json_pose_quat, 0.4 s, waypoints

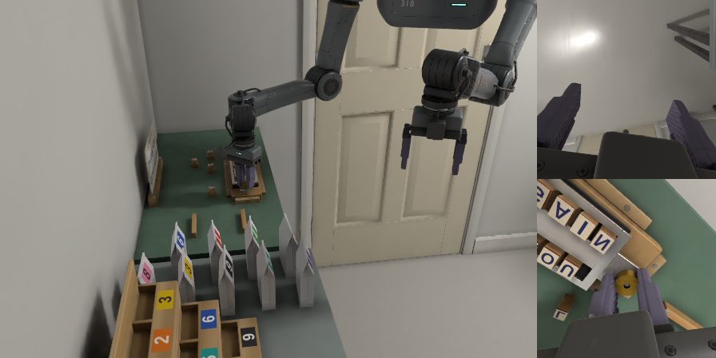R 352 -478 58, 0 0 -100, 28 96 0, 24. L 565 29 291, 0 0 -100, 0 -100 0, 94. Base. Camera 1543 -15 773, -83 -27 -48, -30 95 -2
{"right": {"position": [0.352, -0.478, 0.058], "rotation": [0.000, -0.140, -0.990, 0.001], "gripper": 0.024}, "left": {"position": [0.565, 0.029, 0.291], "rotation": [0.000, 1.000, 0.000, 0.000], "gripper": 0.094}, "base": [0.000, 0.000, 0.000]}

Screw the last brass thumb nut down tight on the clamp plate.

{"right": {"rotation": [0.001, -0.331, -0.944, 0.001], "gripper": 0.015}}
